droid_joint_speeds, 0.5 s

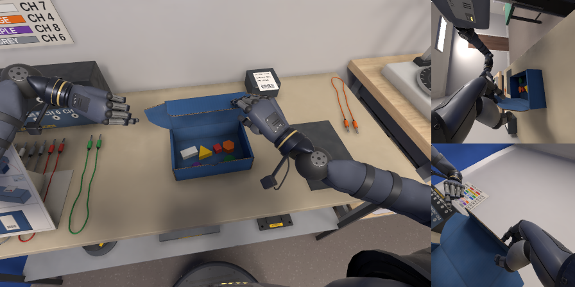R joints 15 59 -45 130 -56 -26 94, 500 -129 223, 80 36 -49, 35 38 85, 18, tips 14 24 124, 15 71 126, 6 43 74, -10 40 66, -21 39 59. L joints 49 42 -38 83 117 -85 -123, 547 160 199, 39 -60 -69, 74 65 -15, 18, tips 15 -23 124, 15 -70 126, 6 -44 74, -10 -40 66, -22 -39 60. Torso joints 755. Camera 122 -11 617, 58 -9 -81, -15 -99 0

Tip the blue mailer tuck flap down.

[1.11, 0.50, -0.80, 0.05, 1.64, 0.18, -1.06, 0.84, 0.000, 0.000, 0.000, 0.000, 0.000, 0.000, 0.000, 0.000, 0.000, 0.000, 0.000, 0.000, 0.000, 0.000, 0.000, 0.00, 0.00, 0.00, 0.00, 0.00, 0.00, 0.00, 0.81, 0.000, 0.000, 0.000, 0.000, 0.000, 0.000, 0.000, 0.000, 0.000, 0.000, 0.000, 0.000, 0.000, 0.000, 0.000, 0.000]
